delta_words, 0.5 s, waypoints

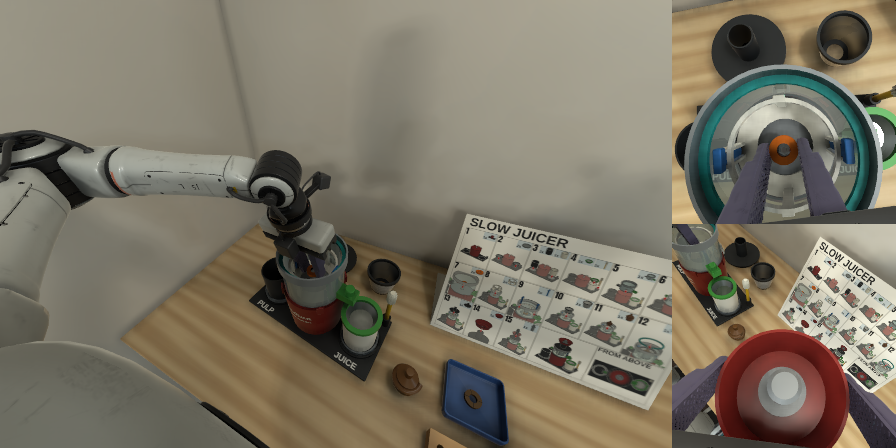R 347 175 -9, -13 82 56, 98 0 22, 123. L -52 399 336, 11 97 21, 88 0 -47, 31. Base. Camera 585, 0 63 78, 100 0 0

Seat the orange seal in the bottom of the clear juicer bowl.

R down 1 near 1 tipaway 0 close 10 L down 24 tipaway 0 close 6 B499500500
